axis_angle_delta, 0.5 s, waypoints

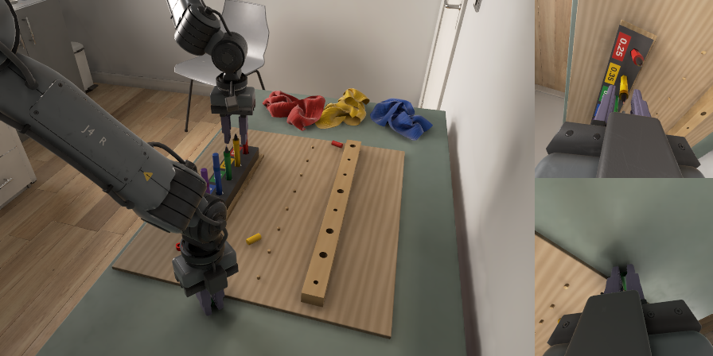R 156 -345 816, 0 0 -100, -63 -78 0, 13. L 61 42 924, 0 1 -100, 98 18 0, 29. Base. Camera 397 -755 1426, -25 77 -59, 95 30 -1

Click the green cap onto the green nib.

right position: 1.7 10.3 7.1; rotation: 0.74 0.35 -0.58 16.9; gripper: 0.0
left position: 2.9 0.1 6.3; rotation: -0.44 -0.24 -0.87 20.1
